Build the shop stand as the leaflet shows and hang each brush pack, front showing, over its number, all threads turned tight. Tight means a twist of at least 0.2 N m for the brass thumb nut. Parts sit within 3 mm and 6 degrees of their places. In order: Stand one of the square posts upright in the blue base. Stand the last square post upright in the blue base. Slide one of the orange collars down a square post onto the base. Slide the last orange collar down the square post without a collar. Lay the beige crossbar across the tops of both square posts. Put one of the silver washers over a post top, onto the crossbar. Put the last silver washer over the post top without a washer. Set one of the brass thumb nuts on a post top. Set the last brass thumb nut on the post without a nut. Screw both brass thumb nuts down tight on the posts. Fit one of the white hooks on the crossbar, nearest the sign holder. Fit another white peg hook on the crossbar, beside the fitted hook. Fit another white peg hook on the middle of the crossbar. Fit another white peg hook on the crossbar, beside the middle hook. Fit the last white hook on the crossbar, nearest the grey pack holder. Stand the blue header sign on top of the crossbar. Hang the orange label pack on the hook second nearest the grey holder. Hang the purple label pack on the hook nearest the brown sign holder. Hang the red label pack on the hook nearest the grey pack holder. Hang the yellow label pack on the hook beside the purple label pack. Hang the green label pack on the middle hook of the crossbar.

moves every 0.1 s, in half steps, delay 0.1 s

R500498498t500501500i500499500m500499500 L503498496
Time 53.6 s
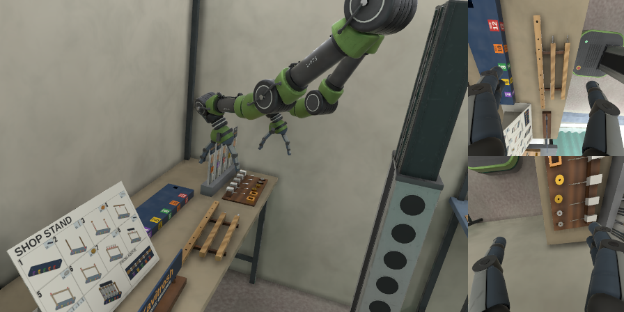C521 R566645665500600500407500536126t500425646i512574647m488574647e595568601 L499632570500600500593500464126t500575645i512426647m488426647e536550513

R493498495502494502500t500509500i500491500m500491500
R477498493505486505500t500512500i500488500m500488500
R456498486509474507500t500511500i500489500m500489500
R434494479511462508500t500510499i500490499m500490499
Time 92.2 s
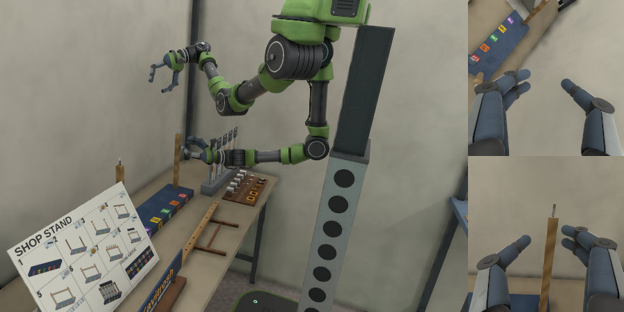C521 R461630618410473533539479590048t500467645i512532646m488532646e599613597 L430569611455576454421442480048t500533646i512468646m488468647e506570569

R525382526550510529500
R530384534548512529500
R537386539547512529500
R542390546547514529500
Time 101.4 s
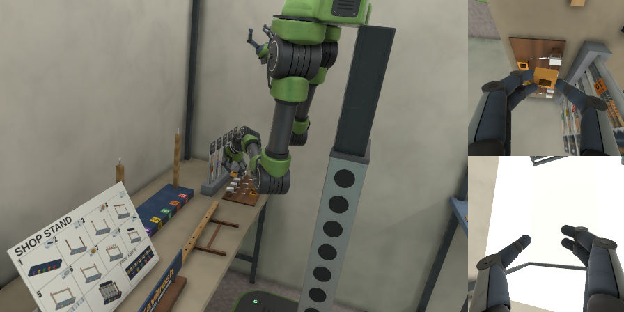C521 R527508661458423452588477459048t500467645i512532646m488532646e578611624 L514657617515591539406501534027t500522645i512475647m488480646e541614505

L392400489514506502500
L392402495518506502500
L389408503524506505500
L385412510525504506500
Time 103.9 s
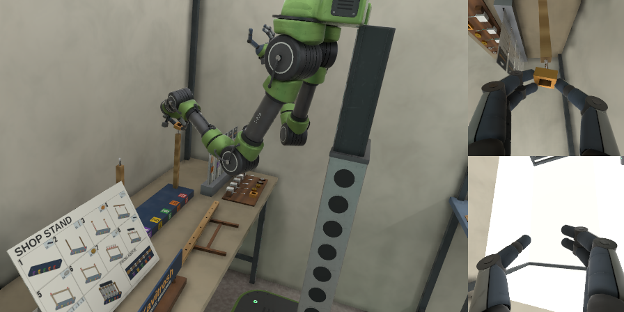C521 R527508661458423452588477459048t500467645i512532646m488532646e578611624 L450612623517571568407488535027t500522645i512475647m488480646e515607523

L503518492500500498500
L503524490
L503526490502502498500
L503524490
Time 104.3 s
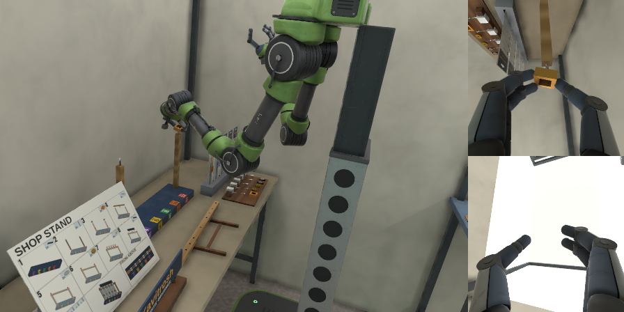C521 R527508661458423452588477459048t500467645i512532646m488532646e578611624 L450614623518571569407489535027t500522645i512475647m488480646e516607523

L503520494
L500512498
L500506500
L497502506
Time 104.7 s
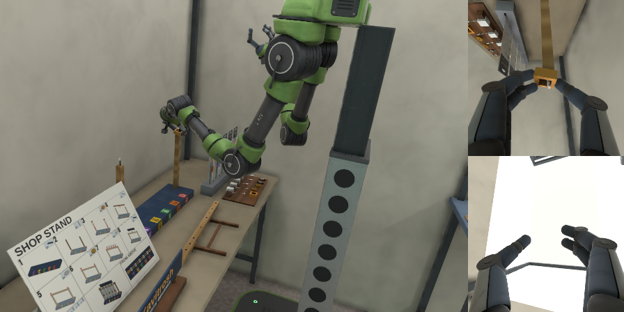C521 R527508661458423452588477459048t500467645i512532646m488532646e578611624 L450618622518570569407489536027t500522645i512475647m488480646e517608521

L497500510498500500500
L494500511494500497500i500510497m500501500
L495500509489498494500
L495500509479500491500
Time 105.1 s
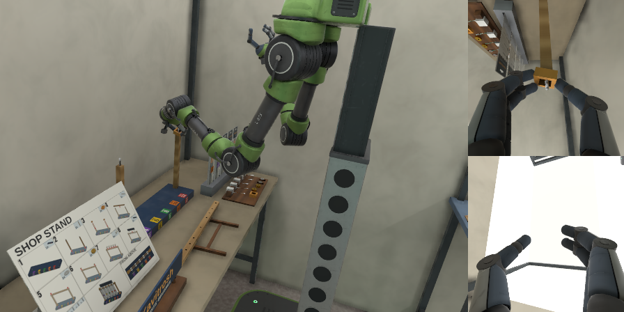C521 R527508661458423452588477459048t500467645i512532646m488532646e578611624 L450619624519571568407490536027t500522645i512475647m488480646e516607523

L497500510470500486500
L497502508462500483500
L497504506462500483500
L500506502472500486500
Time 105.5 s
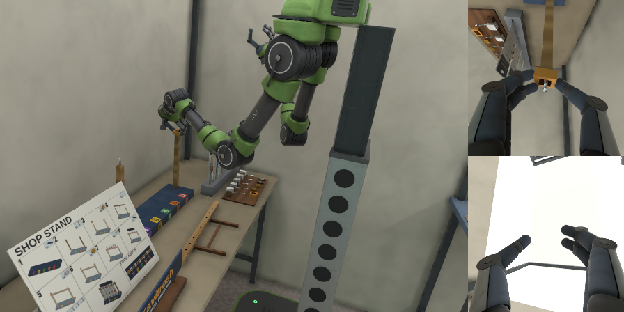C521 R527508661458423452588477459048t500467645i512532646m488532646e578611624 L449619625524579557407502537027t500522645i512476646m488480646e510603530

L501510496483500492500
L503512492
L503514490
hold
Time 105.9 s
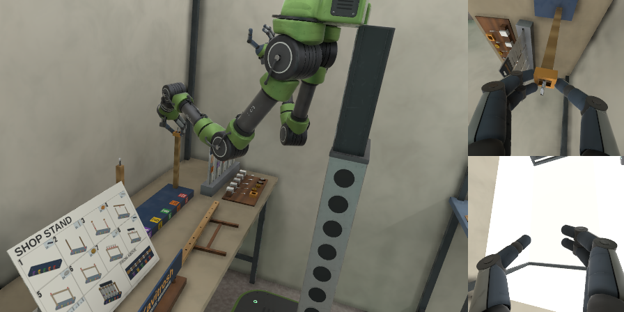C521 R527508661458423452588477459048t500467645i512532646m488532646e578611624 L449621626530584546408513536027t500522645i512476646m488480646e506599535

hold
hold
hold
L502518498
L503540496
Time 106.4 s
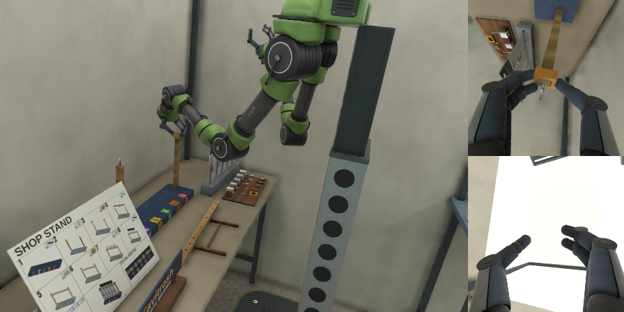C521 R527508661458423452588477459048t500467645i512532646m488532646e578611624 L449623625530584546408513536027t500522645i512476646m488480646e507600534

L503570496
L500588498
L500606498
L503616496
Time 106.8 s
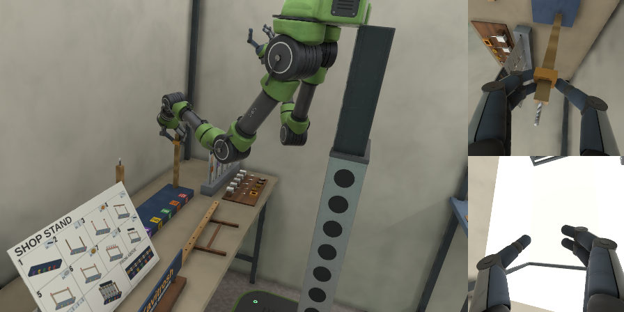C521 R527508661458423452588477459048t500467645i512532646m488532646e578611624 L449632625530584546408513536027t500522645i512476646m488480646e508601533

L503620496
L503620496t500493498i500511497m500502500
L501620496t500492498m500503500
L500620498t500491497i500512496m500504499
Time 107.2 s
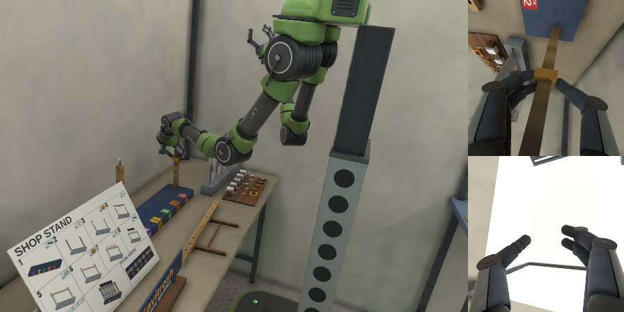C521 R527508661458423452588477459048t500467645i512532646m488532646e578611624 L449653625530584546408513536027t500522645i512476646m488480646e509602531

L500614498
L502604498
L503584496500498502500
L503564496
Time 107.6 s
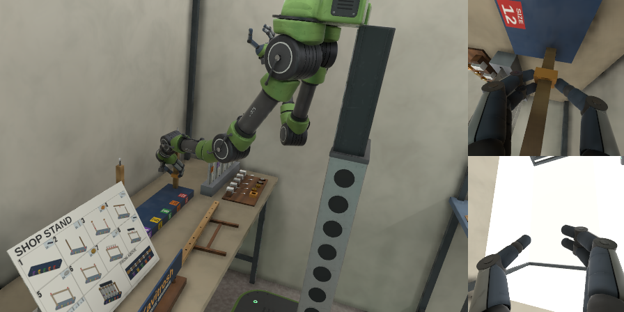C521 R527508661458423452588477459048t500467645i512532646m488532646e578611624 L449673625530584546408514536027t500522645i512476646m488480646e507600534

L501548496
L500538498t500494499i500510498m500501500
L500524498
Li500510497
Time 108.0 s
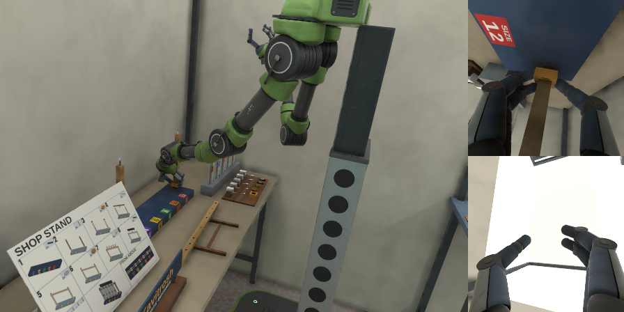C521 R527508661458423452588477459048t500467645i512532646m488532646e578611624 L449683625529584546407513535027t500522645i512476646m488480646e504597537

hold
hold
Lt500495499i500507498
Lt500498500i500502500m500501500
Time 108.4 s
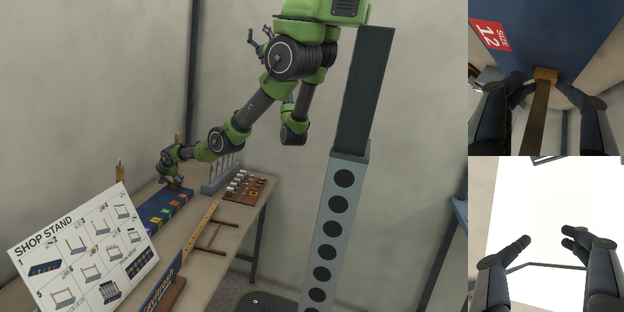C521 R527508661458423452588477459048t500467645i512532646m488532646e578611624 L449685625529584546407513535027t500522645i512476646m488480646e503596538

Lt500501500i500499500m500499500
L501496496t500502500i500498500m500497500
L496484487t500504500i500497500m500496500
L489468476t500504500i500496500m500495500
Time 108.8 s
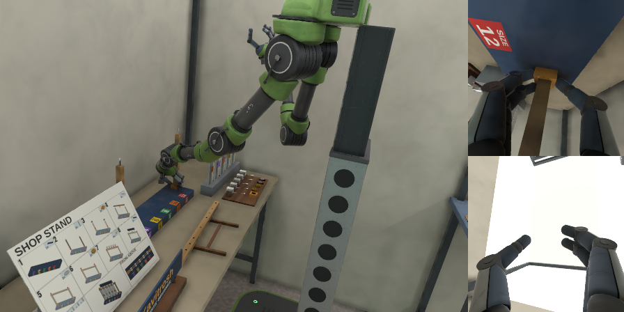C521 R527508661458423452588477459048t500467645i512532646m488532646e578611624 L449685625529584546407513535030t500523645i512474647m488479646e503596538

L479458461t500509500i500492500m500490500
L473456448t500503500i500499500m500496500
L478462440498500500500
L491468434494502499500i500503500
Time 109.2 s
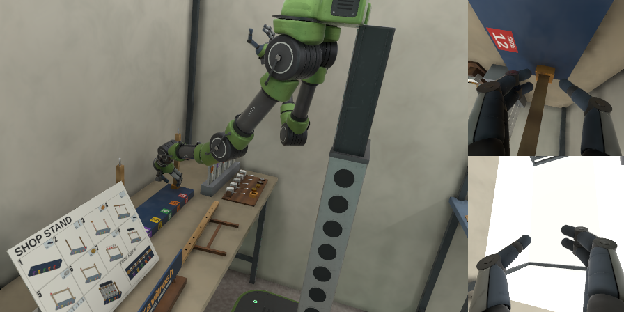C521 R527508661458423452588477459048t500467645i512532646m488532646e578611624 L446679620529584546407513535043t500530646i512469647m488471646e505600532

L514474427486502498500i500502500
L534476416478502499500
L549474408472502500500
L556472401470502500500
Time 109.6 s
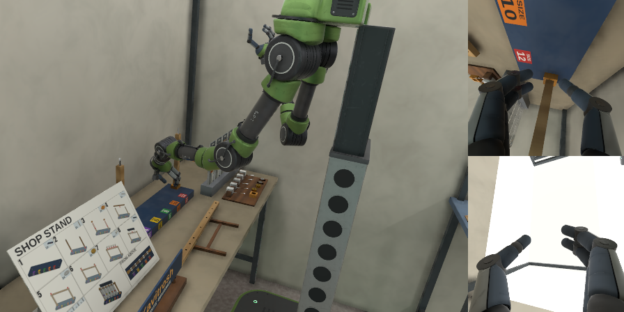C521 R527508661458423452588477459048t500467645i512532646m488532646e578611624 L447675608530587540408516535040t500529646i512471647m488472646e511605524

L558470399470500500500
L559472397470500500500
L560470399467498502500
L560470399467498502500
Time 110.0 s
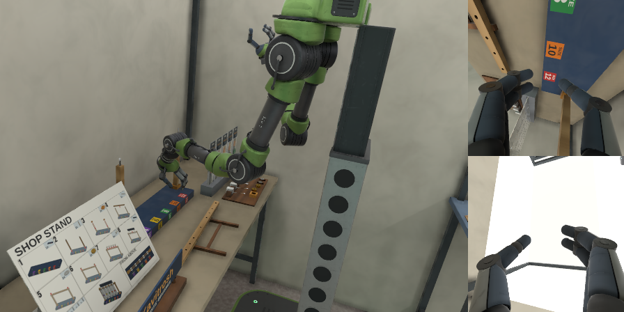C521 R527508661458423452588477459048t500467645i512532646m488532646e578611624 L456670591529593524407521532040t500529646i512472647m488472646e522611515

L562468400467498502500
L562468400467498502500
L562468400467498502500
L560468399469498502500
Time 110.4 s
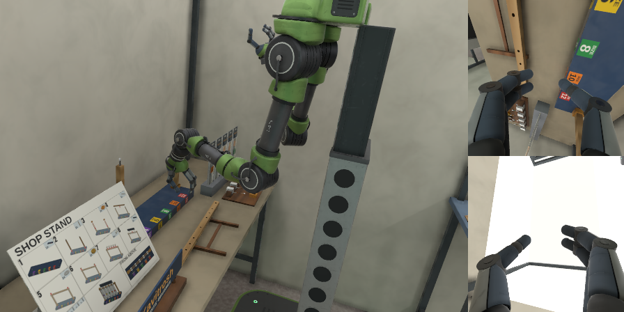C521 R527508661458423452588477459048t500467645i512532646m488532646e578611624 L466665573527596507407525526040t500529646i512472647m488472646e532613507

L560468399469498504500
L562468402469496504500
L560468405469496502500
L554470413471496502500
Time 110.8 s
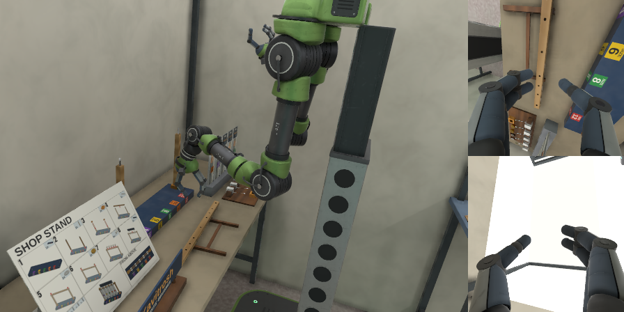C521 R527508660458423452588477459048t500467645i512532646m488532646e578611624 L477659556525596490406527520040t500529646i512472647m488472646e541614499

L544476427476498501500
L536482444482498501500
L521490465
L510494483494500499500
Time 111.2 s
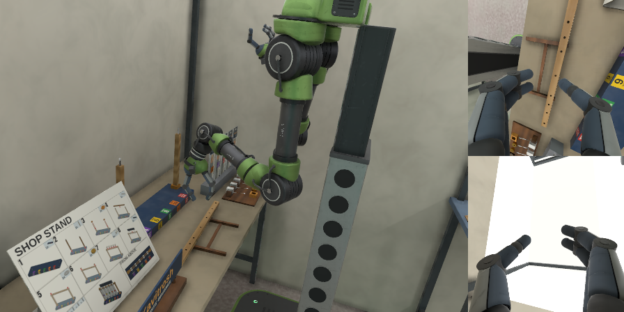C521 R527508660458423452588477459048t500467645i512532646m488532646e578611624 L485655542524594477405528514040t500529646i512472647m488472646e547614492

hold
hold
hold
hold
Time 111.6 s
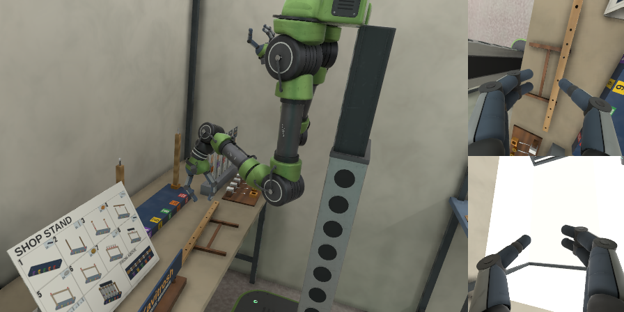C521 R527508661458423452588477459048t500467645i512532646m488532646e578611624 L486654541525593474405528513040t500529646i512472647m488472646e548614492

hold
B500501500
B500507500
B499520500
L501500494 B499535500
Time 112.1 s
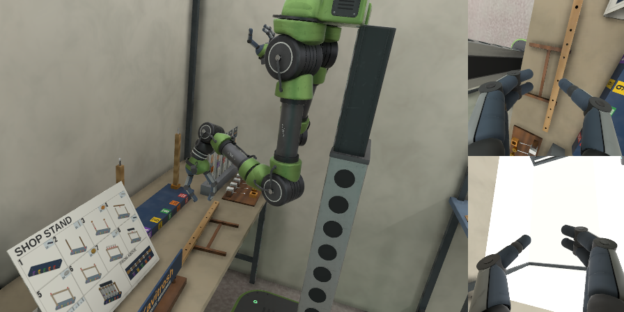C521 R527508660458423452588477459048t500467645i512532646m488532646e577611623 L486654540525593474405529513040t500529646i512472647m488472646e548614491

B498547501
B498556501
B498562501
B498563500
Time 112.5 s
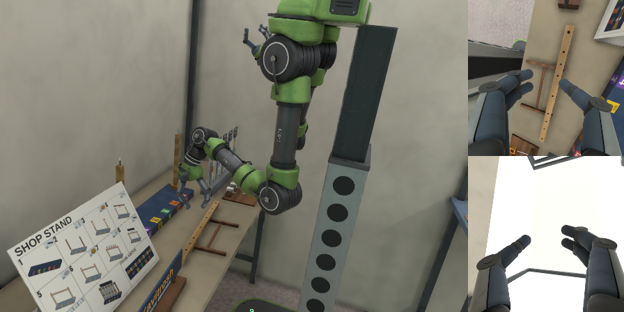C521 R521508642458424451588477459048t500467645i512532646m488532646e571611606 L480654522525593474405529513040t500529646i512472647m488472646e542614473

B498559501
B498552501
B498542501
B499530500
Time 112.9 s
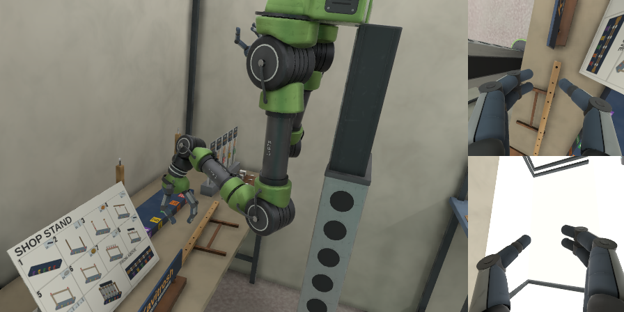C521 R512508618458424451588477459048t500467645i512532646m488532646e563611583 L471654498525594475405529513040t500529646i512472647m488472646e533614450

B500516500
hold
hold
hold
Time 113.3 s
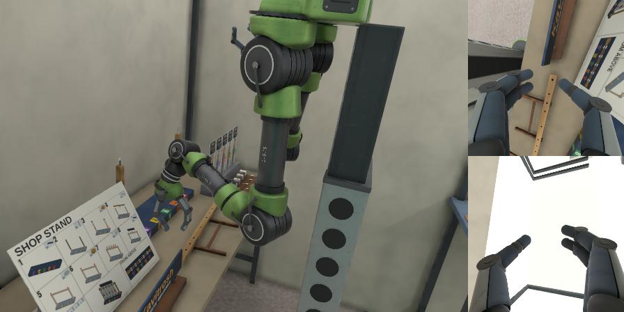C521 R509508609458424451588477459048t500467645i512532646m488532646e560611575 L468654490525594475405529513040t500529646i512472647m488472646e531614442

hold
hold
hold
hold
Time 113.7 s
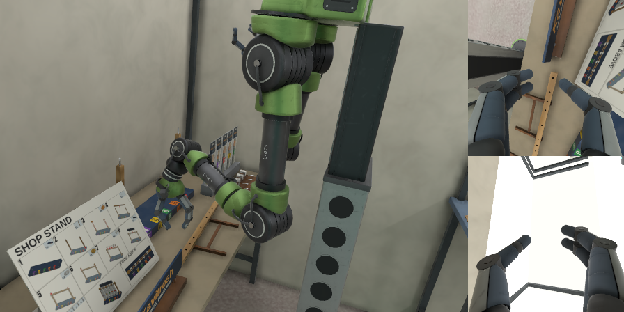C521 R510508612458423452588477459048t500467645i512532646m488532646e560611575 L469654491525593474405529513040t500529646i512472647m488472646e531614442

hold
hold
R503520505497504492500
R505542507494508483500
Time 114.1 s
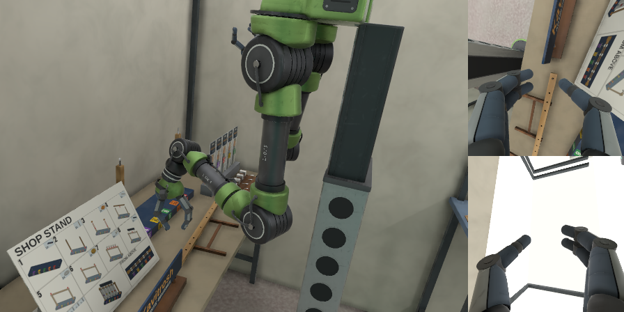C521 R509508611458423451588477459048t500467645i512532646m488532646e560611575 L469654491525593474405529513040t500529646i512472647m488472646e531614442

R508572513488514470500
R510594517485520460500
R511618524483524451500
R512632528479526445500
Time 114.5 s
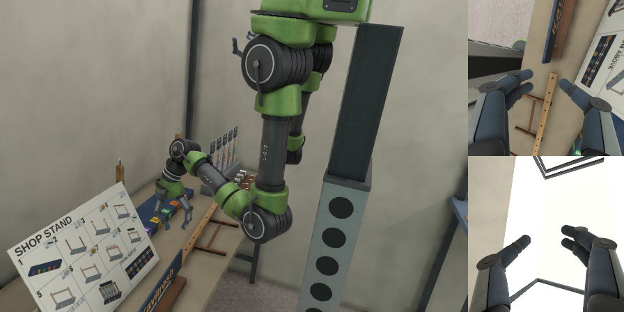C521 R510519614444428459581462455048t500467645i512532646m488532646e563613568 L469654491525593474405529513040t500529646i512472647m488472646e531614442

R514640530478526440500
R516642530476528438500
R516640528476528438500
R519638527476526438500
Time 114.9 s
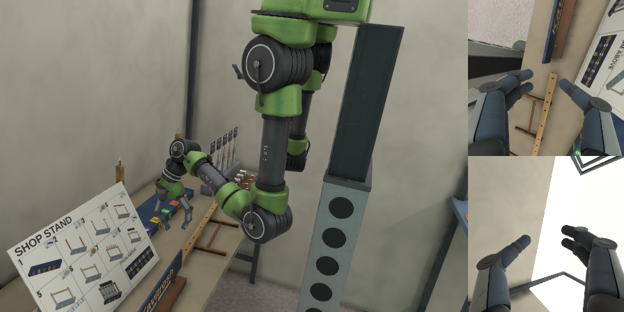C521 R511543619417448478555433451048t500467645i512532646m488532646e565614556 L469654491525593474405529513040t500529646i512472647m488472646e531614442

R519638525476526438500
R521636525476526438500
R523634523476526438500
R525632522474526438500
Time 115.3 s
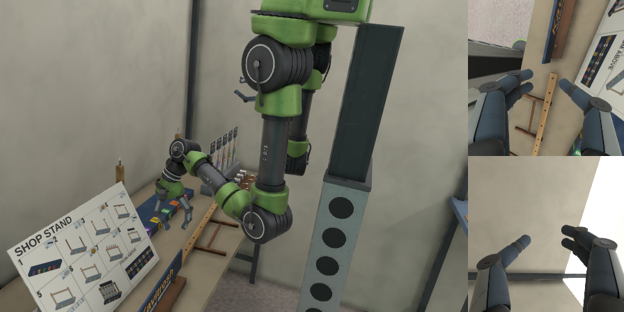C521 R514568625402479498519412456048t500467645i512532646m488532646e564614549 L469654491525593474405529513040t500529646i512472647m488472646e531614442

R528632520474528438500
R528630518474528438500
R528630516476528438500
R530630514478528438500
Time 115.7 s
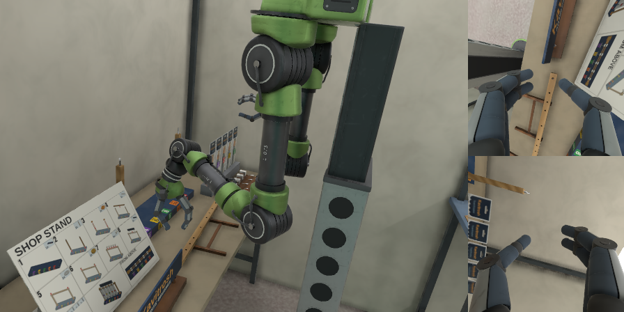C521 R518592629402516514480407470048t500467645i512532646m488532646e564614545 L469654491525593474405529513040t500529646i512472647m488472646e531614442

R531630510478530438500
R533630507480530437500
R536630505483530435500
R538632505487530436500
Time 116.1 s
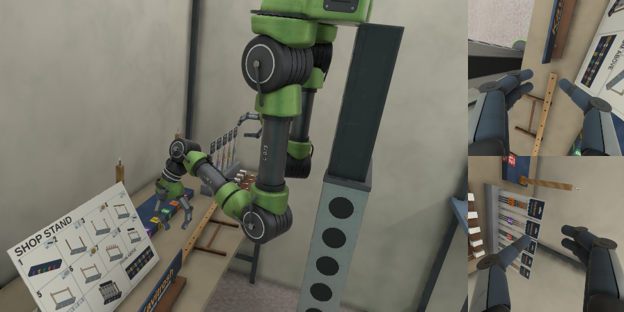C521 R523615632418552525445417489048t500467645i512532646m488532646e565614541 L469654491525593474405529513040t500529646i512472647m488472646e531614442

R540636505491530436500
R542638504493530436500
R542640502497530437500
R542640500500528439500
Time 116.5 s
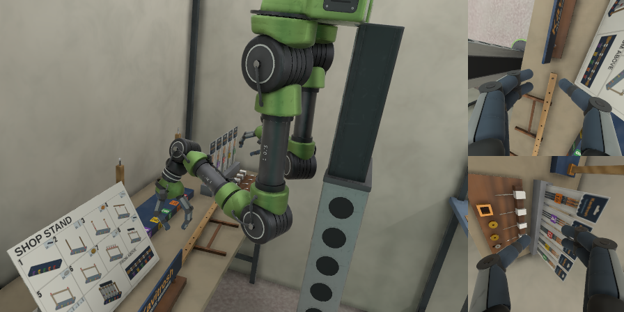C521 R530639633448579532418443506048t500467645i512532646m488532646e569613538 L469654491525593474405529513040t500529646i512472647m488472646e531614442

R543642498502526440500
R541638498504522442500
R537626497505518448500
R531610496506514458500
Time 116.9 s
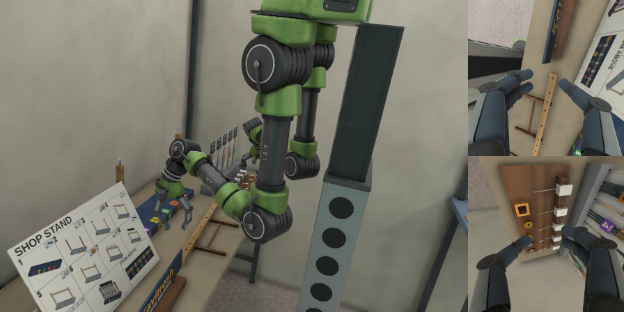C521 R538664633485591538405476520048t500467645i512532646m488532646e571614540 L469654491525593474405529513040t500529646i512472647m488472646e531614442

R523588497504510472500
R515568496502506484500
R506540497
hold
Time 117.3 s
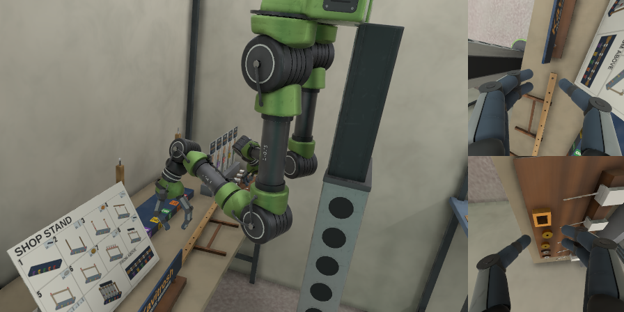C521 R543681633506591541404494526048t500467645i512532646m488532646e569614544 L469654491525593474405529513040t500529646i512472647m488472646e531614442

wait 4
R502498500
hold
hold
R502510502
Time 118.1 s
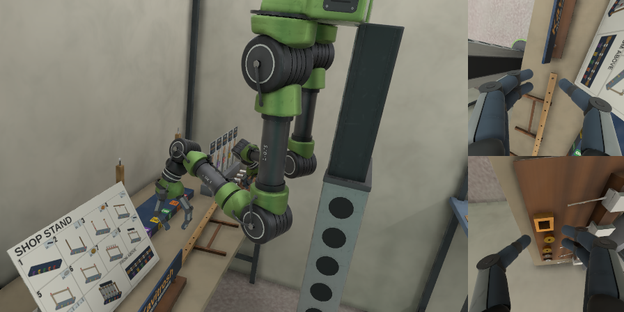C521 R543683633507591541404495527048t500467645i512532646m488532646e569614545 L469654491525593474405529513040t500529646i512472647m488472646e531614442

R504522503
R504530503
R504532501498502500500
R502532500
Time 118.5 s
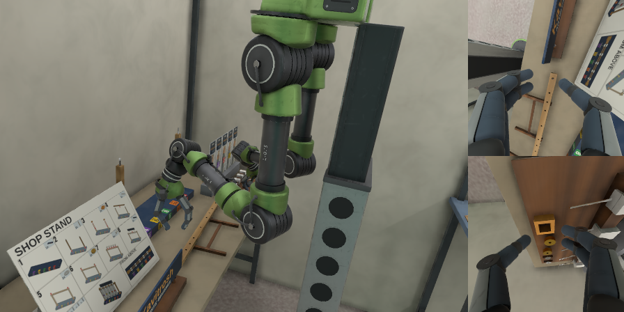C521 R543686633507591541404495527048t500467645i512532646m488532646e568614545 L469654491525593474405529513040t500529646i512472647m488472646e531614442

R502530500
R500522498500500500500m500503501
Rt500508500i500492500m500496502
Rt500511501i500489501m500493502
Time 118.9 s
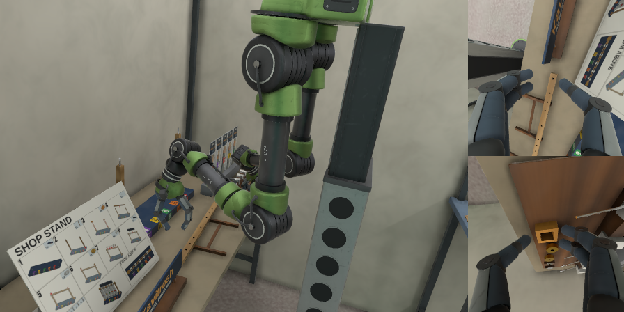C521 R544691633507591540404495528046t500467645i512532646m488528645e568614547 L469654490525593474405529513040t500529646i512472647m488472646e531614442

Rt500502500i500500501m500500501
Rt500503499i500496499m500496499
Rt500508497i500492498m500493498
Rt500513497i500489498m500489498
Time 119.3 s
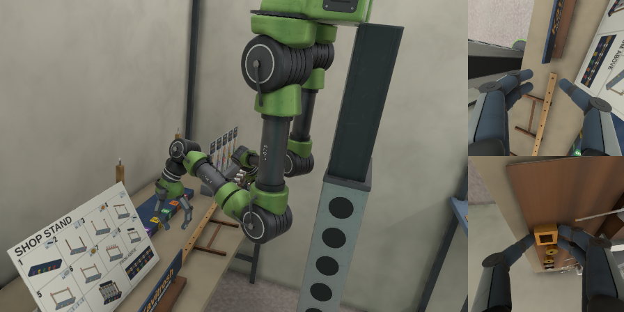C521 R543692634507591540404495527036t500473645i512527647m488526647e567614547 L469654491525593474405529513040t500529646i512472647m488472646e531614442

Rm500491498
Rt500505499i500494499m500495499
R502494500t500506499i500493499m500494499
R502482500t500508498i500493498m500493498
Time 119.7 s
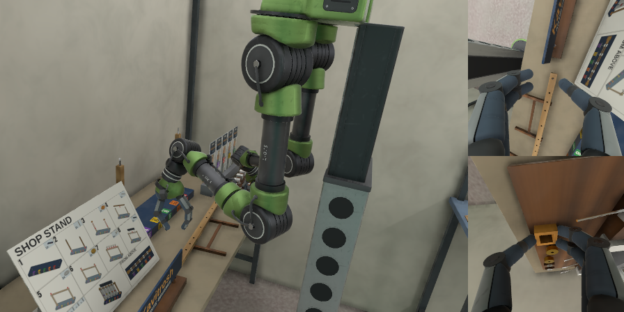C521 R543692634507591540404495528029t500477645i512524646m488522646e567614547 L469654491525593474405529513040t500529646i512472647m488472646e531614442

R502470500t500507498m500494498
R502464498t500505498i500494498m500497499
R502470498t500506498i500492498
R500480498
